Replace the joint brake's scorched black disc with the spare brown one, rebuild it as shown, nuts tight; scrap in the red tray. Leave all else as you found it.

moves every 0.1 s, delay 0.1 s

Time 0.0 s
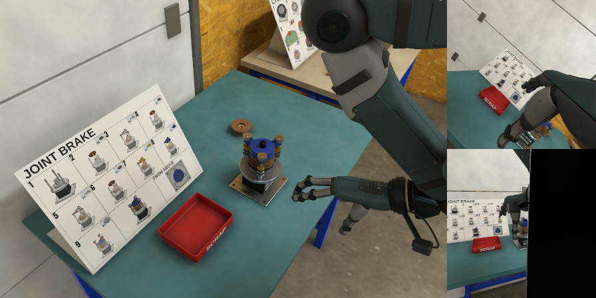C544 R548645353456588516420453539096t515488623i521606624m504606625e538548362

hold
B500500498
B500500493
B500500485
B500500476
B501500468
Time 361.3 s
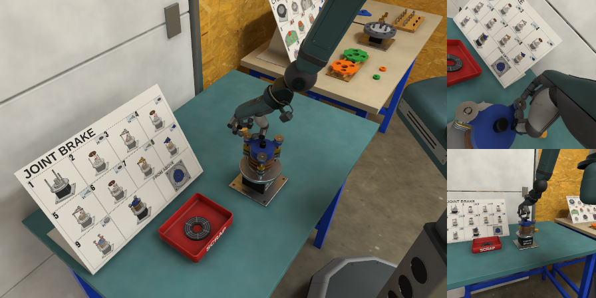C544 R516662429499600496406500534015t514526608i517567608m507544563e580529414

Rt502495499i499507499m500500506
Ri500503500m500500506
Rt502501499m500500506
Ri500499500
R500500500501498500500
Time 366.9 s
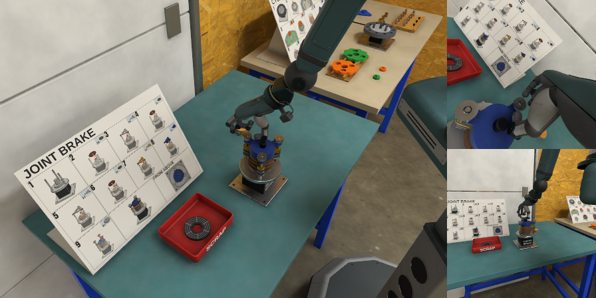C544 R516662429499600497406500533022t516521606i517573607m507543572e580529414

R500500499503495499500
R500500499508489498500
R499500499514481497500
R499499499518475497500
R500499499523471499500
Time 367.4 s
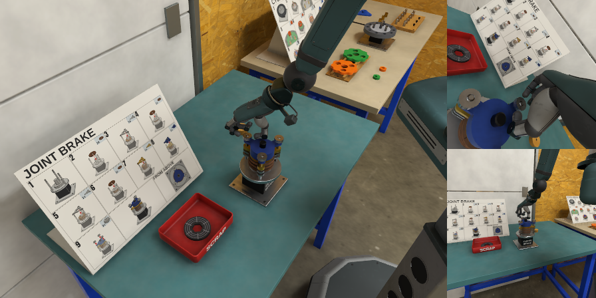C544 R516662429501599514400500509021t516522606i517573608m507544574e579529413

R500500498525469502500
R500500498527470504500
R501500498527473506500
R501500499523479508500
R501500499519485508500
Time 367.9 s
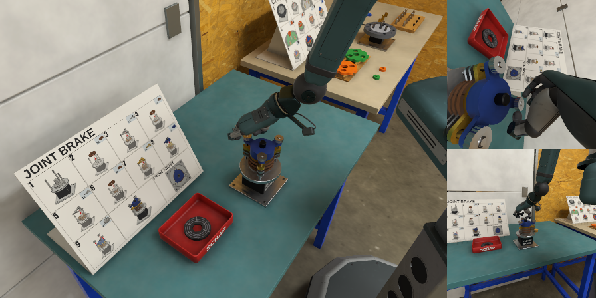C544 R515661430477582552408500460021t516522606i517573608m507544574e577531411

R501500499511491505500
hold
R500500500
hold
Rt501505500i501495500
hold
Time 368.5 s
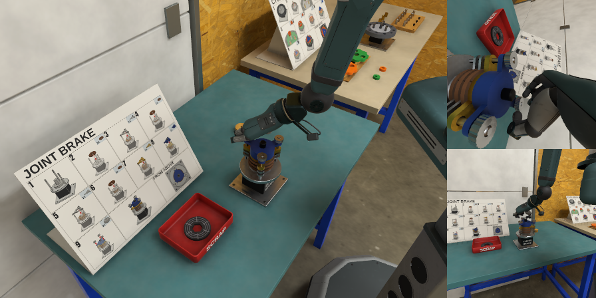C544 R515661430470576558412500453020t516523606i517571608m507544574e576533411

Ri501495500
Ri500495500
R500500500498501499500t500501500i500495500
R500500501494505497500t500502500i500495500
R500500501490508496500t500499500i500499500
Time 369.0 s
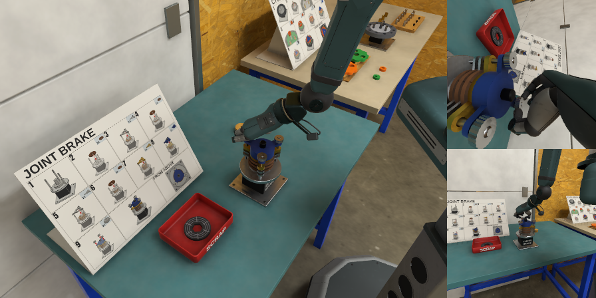C544 R515661430473578556410500456012t517527606i518564608m507544574e577532411

R500500501488510495500t501509496i502491495m500500499
R500500501487511495500t502520491i504481489m500500497
R500500501488512495500t503527486i505476483
R500499501488511496500i505476484m500500497
R500500501489511497500t505528484i506474483m500500497
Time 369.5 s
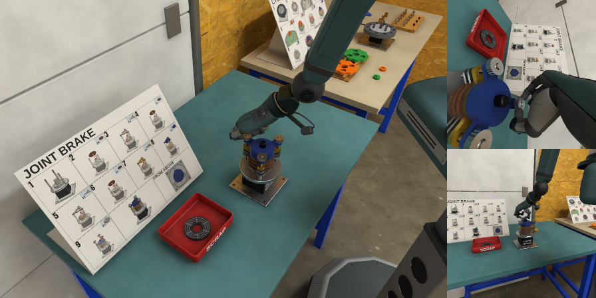C544 R515661430489591541404500473010t516529607i518563607m507544571e578529411

R500500501490511498500m500500497
R500500502490511499500m500500497
R500501502490512499500
R500501502490513499500m500500497
R500501501489514500500
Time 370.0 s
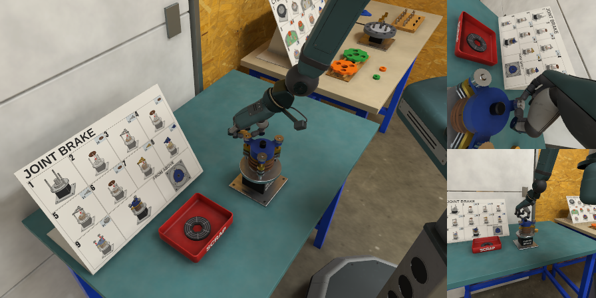C544 R516661429499597525400500494009t516529607i518563608m507544566e579529412

R501501501489515501500m500500497
R501501501489515501500
R501501501490514501500
R501501501490514501500t506527482m500501499
R501501501490515502500
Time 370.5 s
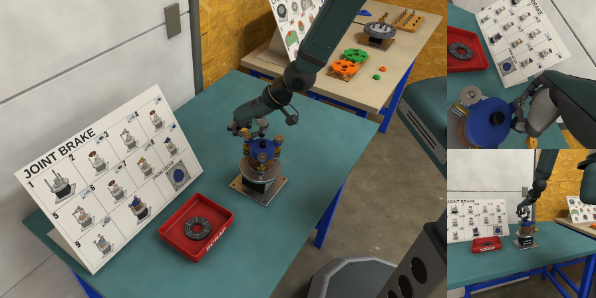C544 R516661429501600507402500519009t516529607i518563608m507544563e580529414

R501501500490514503500
R501501500493510502500
R500501499496505501500
R500501499
hold
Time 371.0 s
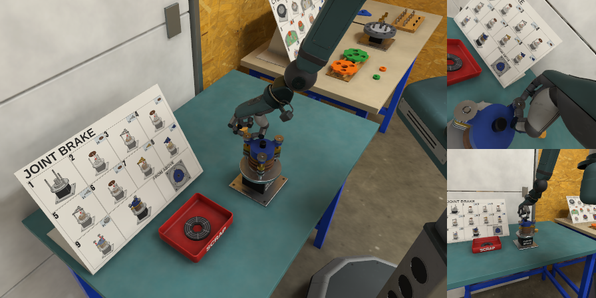C544 R516661429499600496406500533009t515530608i518563608m507545563e580529414

R500501499500500500500
hold
R500500500
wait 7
Rt507527482i506475483
Rt503514493i502486494
R500501499t500499500i500499500
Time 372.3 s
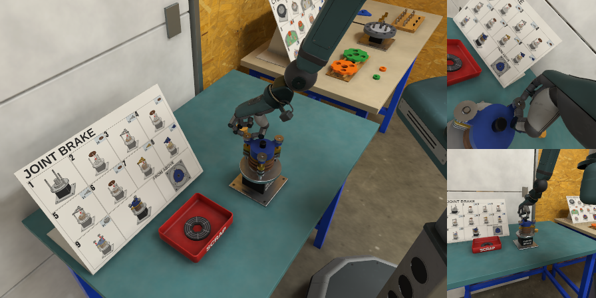C544 R516661429499600496406500534009t516530608i518563608m507545563e580529414

Rt500497500i500502500
R500501499501499500500t499495500i499504500
R500501500504494499500t499491499i499509499m500499503
R500501499508488498500t500493499i499509499m500499507
R499500499513481497500t501497499i499505499m500498507
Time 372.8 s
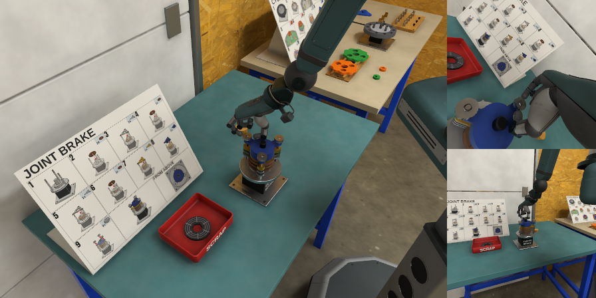C544 R516662429500600502403500526022t515521607i517572608m507544566e580529414

R499499499518475498500i500501500m500500506
R499499499523471499500t501501500i500499500m500500505
R500500498525469501500t501501500
R500500498526470504500i500499500
R501500498527473507500
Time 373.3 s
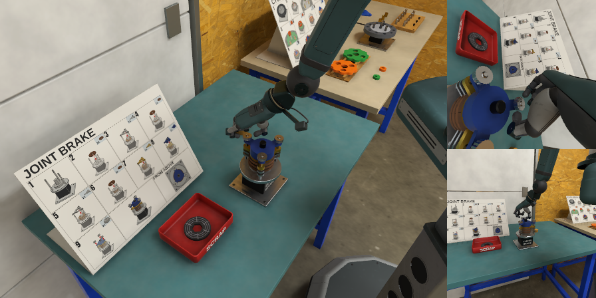C544 R515661430490591539403500476022t516521606i517573608m507543574e578529412

R501500498524478508500
R501500499519484508500
R501500500511492505500
R500500500
hold
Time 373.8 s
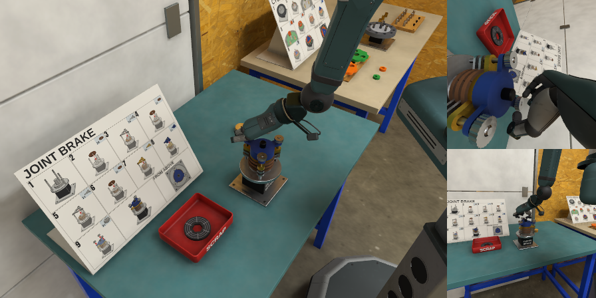C544 R515661430470576558412500453021t517521606i517572608m507543574e576533411

R500500500500500500500
Rt501505500i501495500
hold
Ri500495500
R500500500499501500500t500502500i500495500
R500500500498502499500i501495500
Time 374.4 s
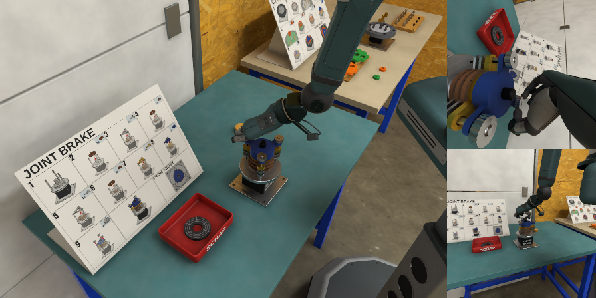C544 R515661430470576558411500453013t517526606i517566608m507543574e576533411

R500500500494505497500t500502500i501495500
R500499501490508495500t500503498i501496498
R500499501488510495500t501514494i502486492m500500498
R500500501488511495500t503524488i505478485m500500497
R501500501488511496500t503526486i505477484m500500497
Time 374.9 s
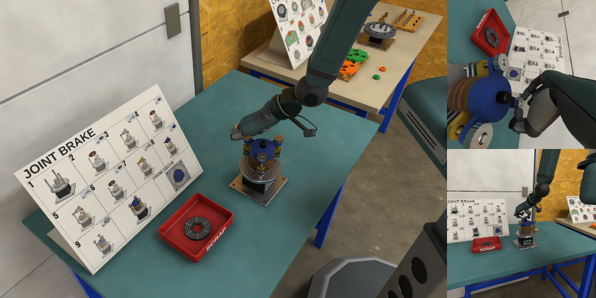C544 R515661430483586547406500466010t516528606i518563607m507543572e578530411

R501500501489511496500t505528484i506474483m500500497
R501500501489511497500m500500497
R501500501489512498500m500500497
R501501501490512499500m500500497
R501501501490511499500
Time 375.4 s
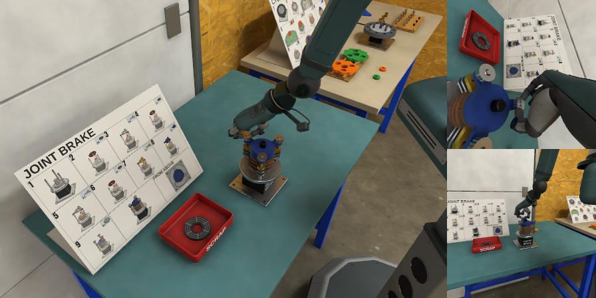C544 R515661429495595532401500485009t515529607i518563608m507543567e579529412

R501501501490512499500t506528482i506474482m500500497
R501501501489514499500
R501501501489515500500
R501501502489515501500t508527482m500501498
R501501501490515501500
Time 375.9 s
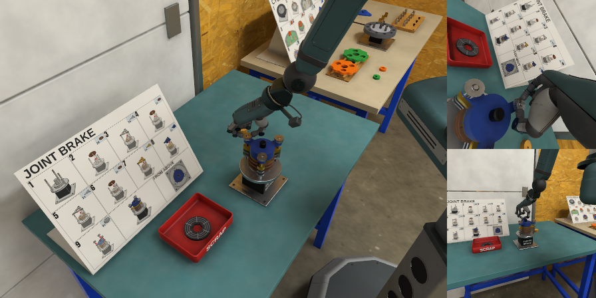C544 R516661429501599514400500509009t513530607i518563608m507544564e580529413

R501501501490515502500
R501501501490514502500
R501501501491514502500
R501501500493510502500
R501501500496506501500
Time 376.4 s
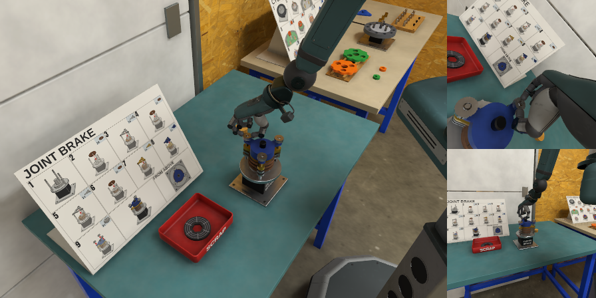C544 R516661429499600498405500532009t514530607i518563608m507544563e580529414

Rt509527481m500501500
hold
hold
R500500500
hold
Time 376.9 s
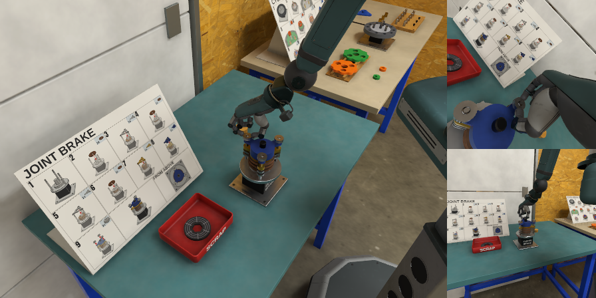C544 R516661429499600496406501533010t515530608i518563608m507545563e580529414

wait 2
Rt505518490i503483491
R500501499t501503499i501496499
Rt500498500i500501500
Rt500496501i500504500
Rt499492500i499508500m500499502
Rt501491500i499509499m500499505
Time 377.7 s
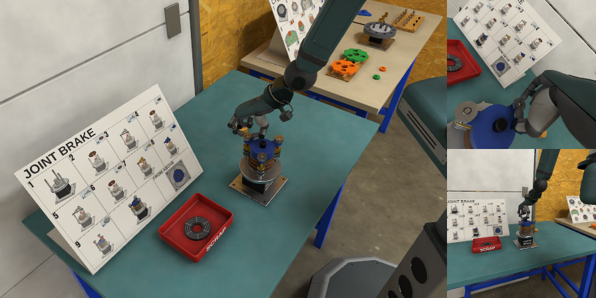C544 R516662429499600496406501534014t515527608i517566608m507545563e580529414

Rt501495499i499505499m500498507
Rt502499499m500499507
Rt501501499i500499500m499500506
Rt501501499
R500500499502498500500
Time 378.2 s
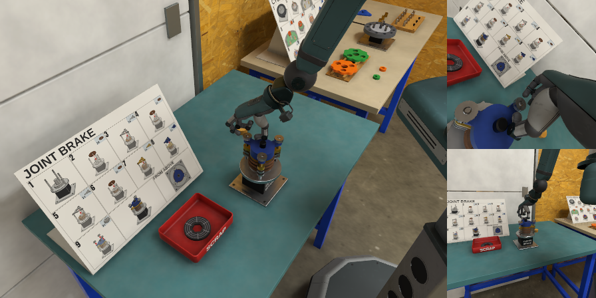C544 R516662429499600496406501533022t516521607i517573608m506543573e580529414

R500500499505493499500m500500501
R500500499509486498500t500501500
R499500499515479497500
R499499499520473498500
R500499499523470500500
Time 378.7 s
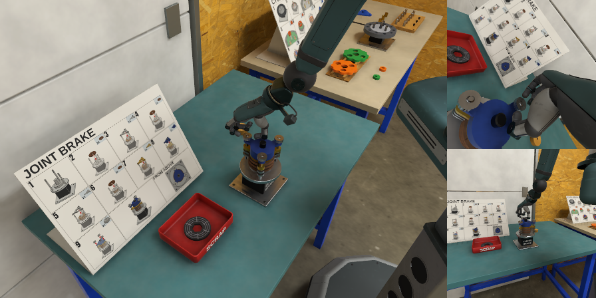C544 R516662429501599513401500510021t516522606i517572608m506543574e579529413

R501500498525470502500
R501500498527471505500
R500500498526474507500
R500500499522480508500
R500500499517487508500
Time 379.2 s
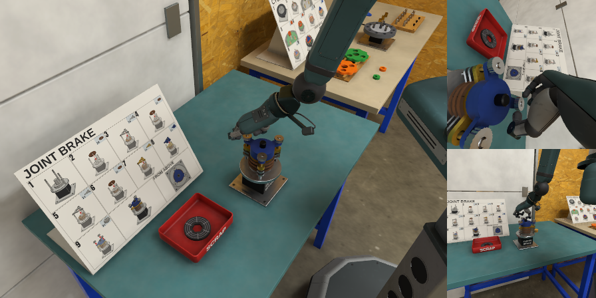C544 R515661430479583551408500461021t516522606i517572608m506543574e577531411

R501500500509493504500
R501500500
R500500500500500500500
hold
R500500500t501505500i501495500
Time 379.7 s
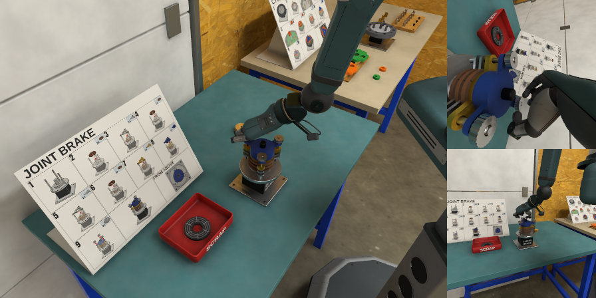C544 R514661430470576558412500453021t516522606i517572608m506543574e576533411

hold
Ri501495500
R500500500499501500500i500495500
R500500500497502499500t500501500i500495500
R500500501493506497500t500497500i501495500
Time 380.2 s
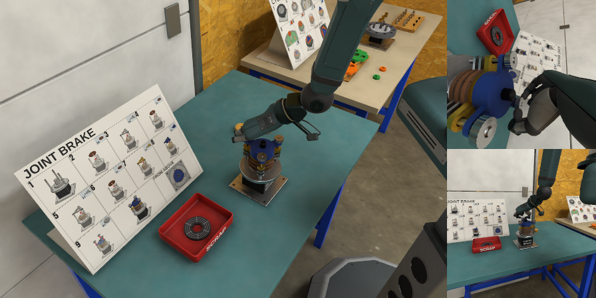C544 R515661430471577557411500454012t517526607i518564608m506543574e576533411

R500499501489509495500t500501499i500498499
R500499501487511494500t501513495i502488493m500500498
R500500501487511495500t502524489i504480486m500500497
R500500501488511496500t503524489i505478486m500500497
R500500501489511497500t504526486i505476484m500500497
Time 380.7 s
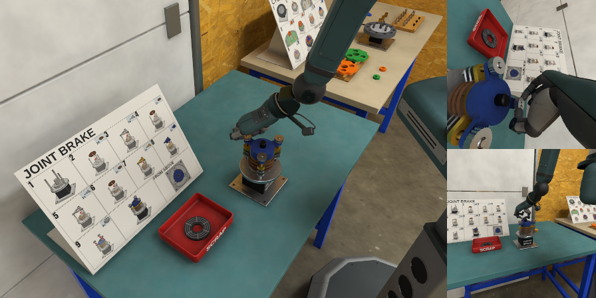C544 R515661430487589543404500471010t516528606i518563607m506543571e578530411

R500500501489511497500m500500497
R500500502490511498500m500500497
R501501502490511499500t506526484m500500497
R501501502490512499500
R501501501489513499500m500500497
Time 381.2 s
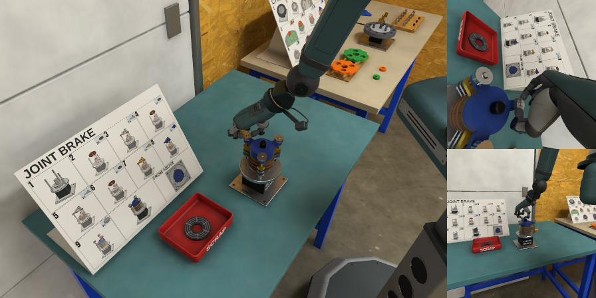C544 R515661429497596528400500490009t515529607i519563607m506543567e579529412

R501501501489514500500
R501502501489515501500
R501502501489515501500t506525483m500501498
R501502501489515501500
R501502501490515502500
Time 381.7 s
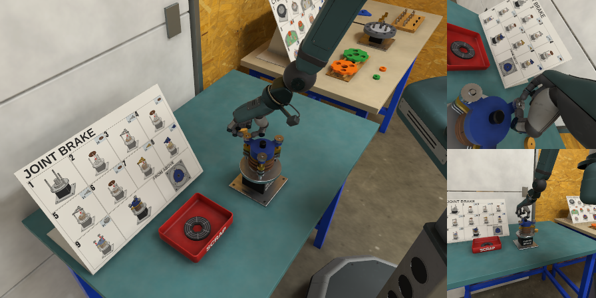C544 R516661429501600509401500516010t515529607i519563607m506544563e580529413

R501502501490514502500
R501502500491513502500
R501502500494509502500
hold
R500502500499501500500
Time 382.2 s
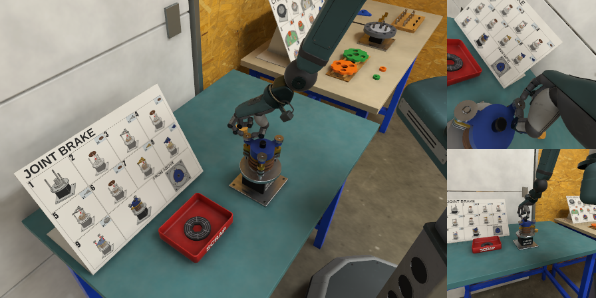C544 R516661429499600497406500533010t514529608i519564608m506544563e580529414

hold
hold
R500500500
Rt508525482
hold
hold
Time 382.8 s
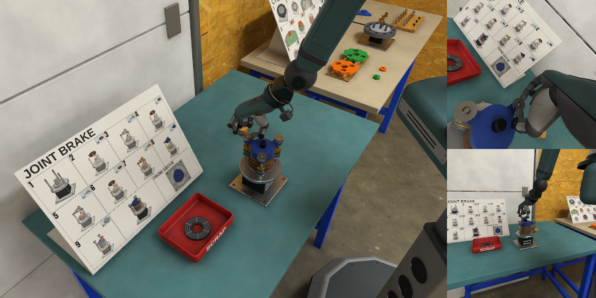C544 R516661429499600496406500533009t515529608i519563608m506544563e580528414

R500501499t505519488i503482490
R500502499t501506497i501494498
R500502499t499499500i501501500
R500502499501499500500t499496500i501503500
R500502499504494499500t499494500i500505500m500500501
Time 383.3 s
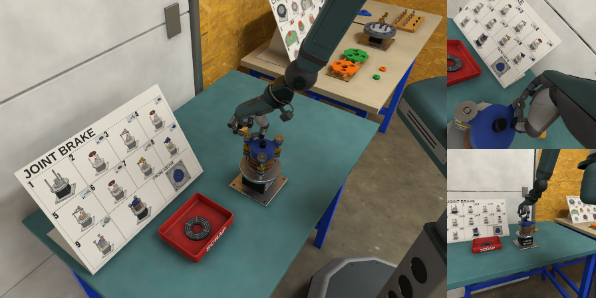C544 R516661429499600497406500533012t515528608i518565608m506544563e580529414

R499501499508489498500t500491500i498509500m500499505
R499500499513481497500t501494499i498507500m500498507
R500500499518475497500t502498499i499503500m500499507
R500500499523470499500m500500506
R500500498525469502500m500501504
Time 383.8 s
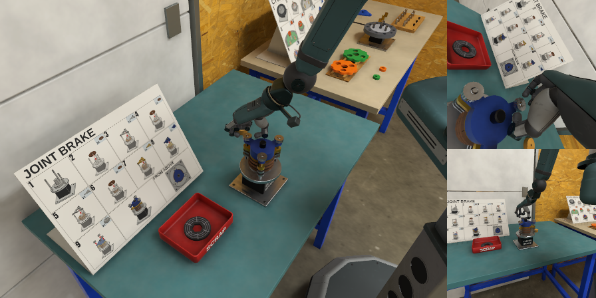C544 R516662429499597523400500497022t516521607i517573608m506543572e579529413

R500500498527470505500
R501500498527473507500t500501500
R501500499524478508500
R501500499519485507500
R501500500511492505500
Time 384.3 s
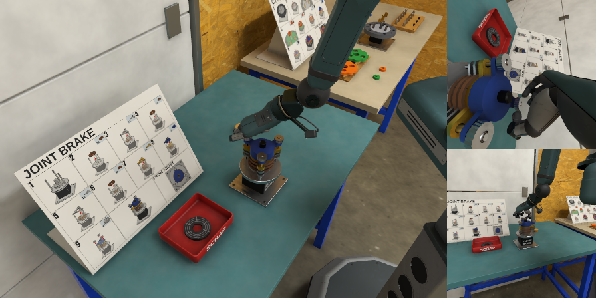C544 R515661430472578556411500455022t516522607i517572608m506544574e577532411

hold
R500500500
hold
Rt500505500i500495500
hold
Rt501504500i501495500
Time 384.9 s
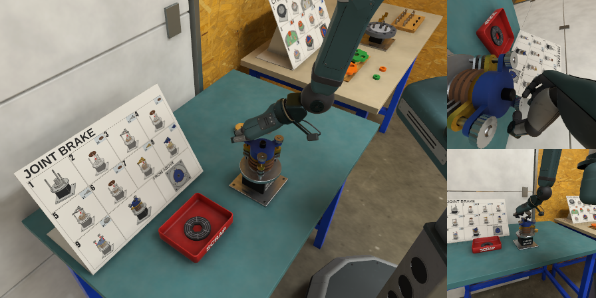C544 R515661430469576558412500453016t517525607i517569608m506544574e576533411

R500500500499500499500i501495500
R500500500498501499500t501501500i501495500
R500499500494505497500t500502500i500495500
R500499501490508495500t500499499i500499499
R500499501488510495500t501509496i502490495m500500499
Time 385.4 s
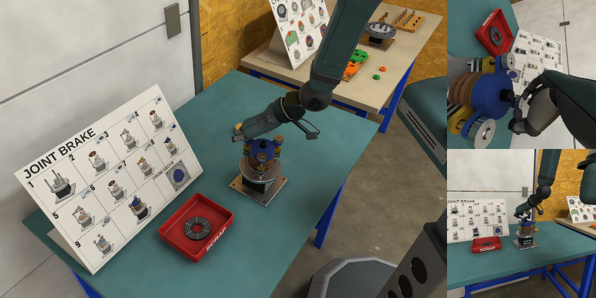C544 R515661430476581553409500459012t517527607i518564608m506544574e577531411

R500500501487511495500t502520490i504481488m500500497
R500500501488511496500t503527486i505476483
R500500501489511496500m500500497
R500500501489511497500t505528484i506474483m500500497
R500500501489512498500m500500497
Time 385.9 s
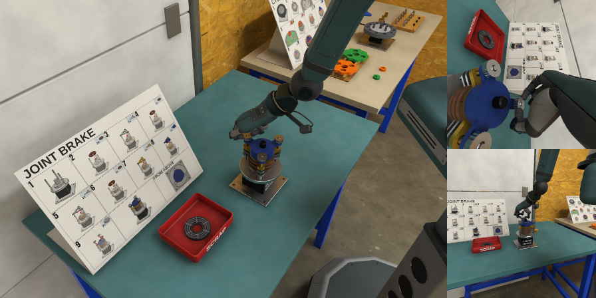C544 R515661429492592538403501477009t515529607i518563607m506544570e579529412

R500500502490511499500m500500497
R501501502490511499500
R501501502490513499500t507528482i506474482m500500497
R501501502489514500500
R501501502489515500500m500500497
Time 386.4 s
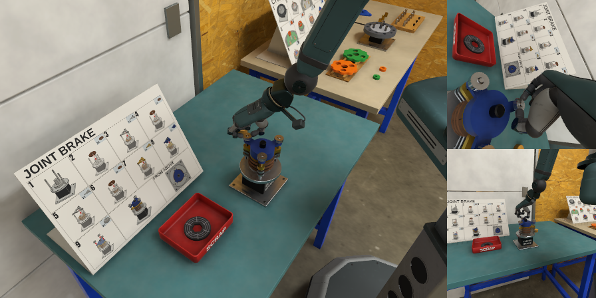C544 R515661429500598522400500498009t513529608i518563608m506544565e579529413

R501501502489515501500
R501501502489515501500t510528481m500501498
R502501502490515502500
R502502502490515502500
R502502502490514503500
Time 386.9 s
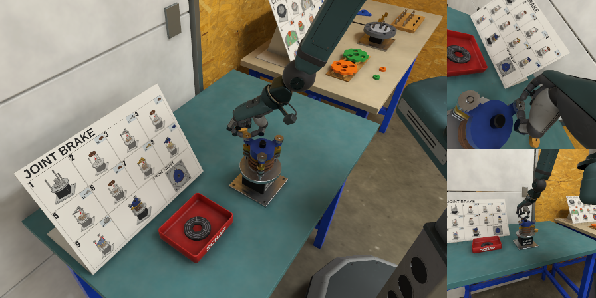C544 R515661429501600503403500523009t509530608i519563608m506545563e580529414

R502502501493511502500t513528479
R502502501496506501500
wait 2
R500500500500500500500
Rt515527479i505474482
hold
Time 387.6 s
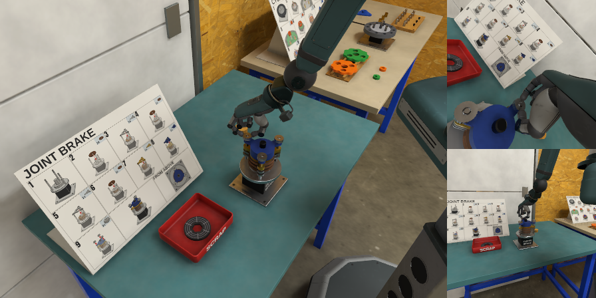C544 R516661429499600497405500532008t508530608i519563608m506545563e580529414

hold
R501501500t513525482i504477485
R501502500t507512494i501489495
R501502500499501500500t500499500i500501500
R501501500t500497500i500503500
R501493500t500494500i500505500
R502483500t502487500i498514500m500499504
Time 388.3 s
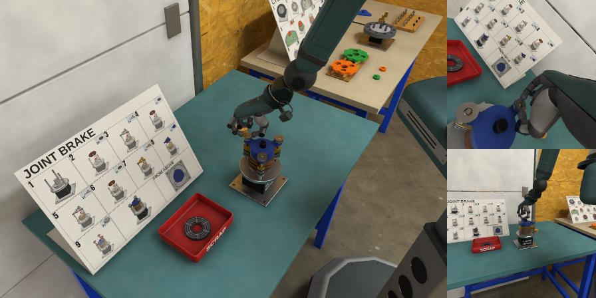C544 R516660428499600496406501533013t508528608i518566608m506545563e580528414

R505471501501500501500t504485501i498515501m500499506
R509464499501499500500t505490500i498510500m500500506
R515460496501498499500t505496500i499503500m500500506
R520459494502497499500m500500506
R521464494
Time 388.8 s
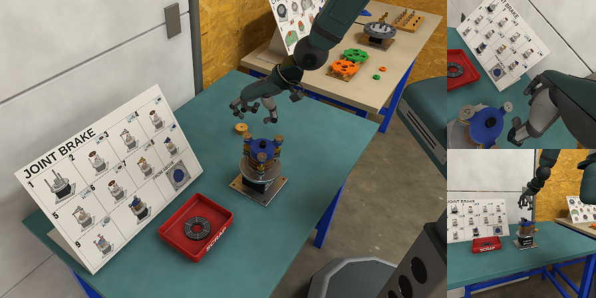C544 R522642427499600498405500531033t514514608i516579609m506544572e593513410

R518470495502498499500t501501500
R513478496501498499500
R509485497
R505492499
R502497499
